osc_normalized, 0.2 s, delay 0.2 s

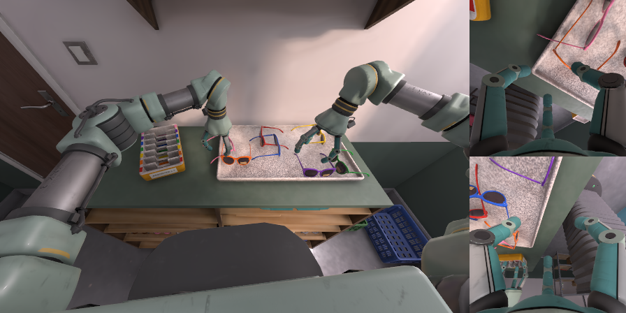R 455 -312 196, -10 30 -95, -94 29 19, 95, tips 0 -56 147, 48 28 147, -48 28 147. L 546 3 150, 0 0 -100, 86 -50 -1, 71, tips 0 50 147, 35 -20 147, -35 -20 147. Base. Camera 105 -11 597, 65 -6 -76, -10 -99 0

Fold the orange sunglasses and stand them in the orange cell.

[-0.001, -0.002, -0.001, 0.003, -0.004, 0.006, -0.35, 0.000, 0.000, 0.000, 0.000, 0.000, 0.000, 0.000, 0.000, 0.000, 0.017, -0.024, -0.006, 0.000, 0.000, 0.059, 0.30, 0.000, -0.022, -0.015, -0.070, 0.036, -0.028, 0.068, 0.040, -0.028, 0.000, 0.000, 0.000]
